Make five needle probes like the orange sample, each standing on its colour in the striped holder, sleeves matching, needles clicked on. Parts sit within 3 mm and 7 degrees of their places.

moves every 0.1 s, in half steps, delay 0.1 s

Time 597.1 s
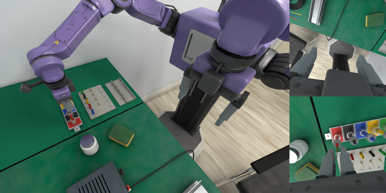C549 R435623339500600500443500582016e478538406 L540570303500600500430500571094e624517298

R580514591e508432585
R579526606
R571544605
R560562595
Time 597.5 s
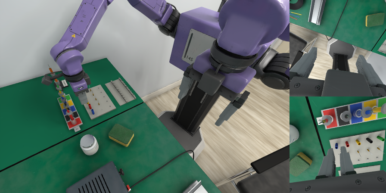C549 R447626353499600499443500582016e479528420 L540570303500600500430500571094e624517298

R543580569
R526590542
R514582521
R507566511
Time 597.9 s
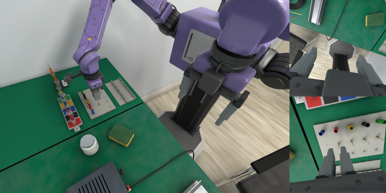C549 R454637363500600499443500582016e478528424 L540570303500600500430500571094e624517297

R503538505e495514484
R501518503
hold
hold
